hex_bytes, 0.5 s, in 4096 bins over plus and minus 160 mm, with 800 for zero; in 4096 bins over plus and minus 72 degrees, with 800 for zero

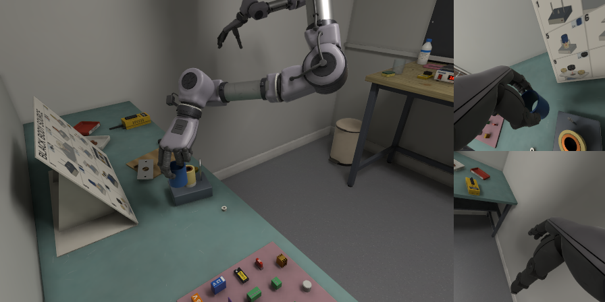R 12 270 1564, 0 100 0, -97 0 26, 96, tips 15 -12 123, 26 105 124, 5 106 125, -16 106 122, -40 102 103. L -144 410 612, -1 100 0, 44 0 90, 44, tips 15 -17 124, 23 -76 125, 5 -76 125, -12 -42 56, -27 -39 51. Base. Camera 564, -1 51 86, 100 2 0

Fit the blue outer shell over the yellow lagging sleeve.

8008008008008008000008008008008008008008008008008008008008008008008F3B97686800800800B1C8008008008008008008008008007FE7F48027FD7F47F5800800800
